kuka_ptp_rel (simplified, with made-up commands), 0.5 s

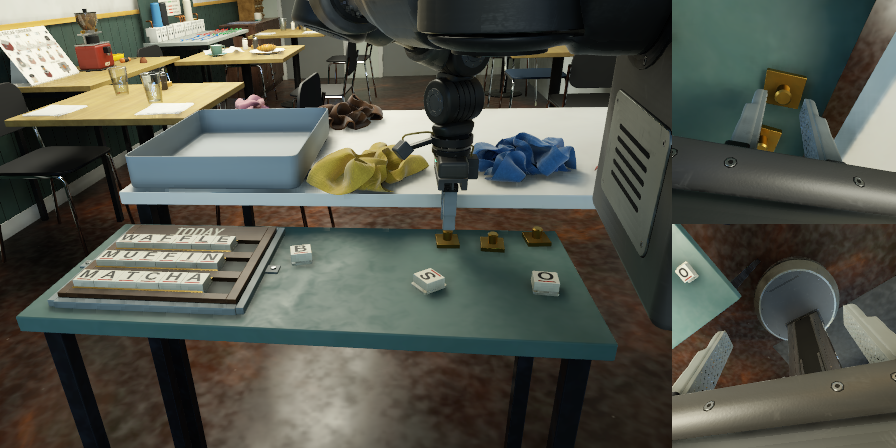R joints 126 13 -91 136 -67 29 -126, 322 -78 330, 0 0 -100, -26 -97 0, 110. L joints 88 34 -111 83 -68 1 58, 563 305 50, 0 0 -100, 99 14 0, 34. Torso joints 692. Base. Camera -294 274 437, 87 24 -42, 25 -97 -5

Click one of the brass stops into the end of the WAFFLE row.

R: PTP_REL {A1 0.03, A2 -0.03, A3 0.04, A4 0.04, A5 0.02, A6 0.01, A7 0.09}
L: PTP_REL {A1 -2.93, A2 -0.58, A3 -0.17, A4 -2.25, A5 2.40, A6 -1.48, A7 -0.51}
L: GRIP(0.0)
